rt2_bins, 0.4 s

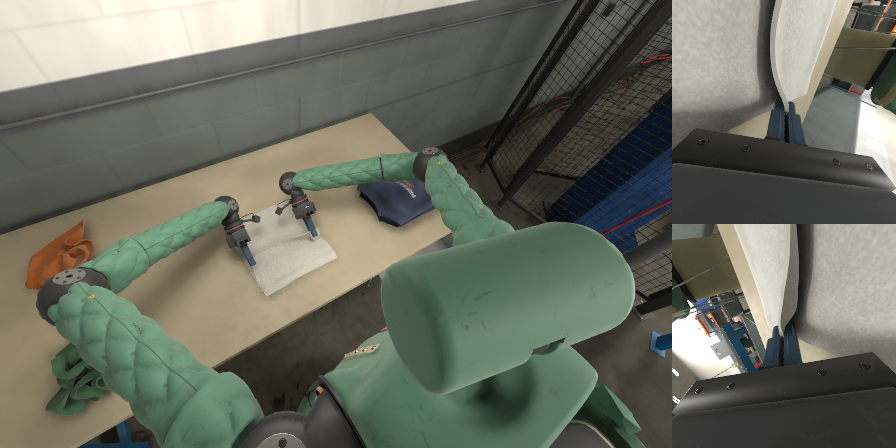R 636 -157 836, -81 0 -58, 58 0 -81, 3. L 646 93 836, -81 0 -58, -58 0 81, 3. Base. Camera 113 201 1828, 43 -38 -82, -56 -83 9

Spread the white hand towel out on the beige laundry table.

0 128 128 127 128 131 130 253 129 128 128 128 128 128 255 128 128 128
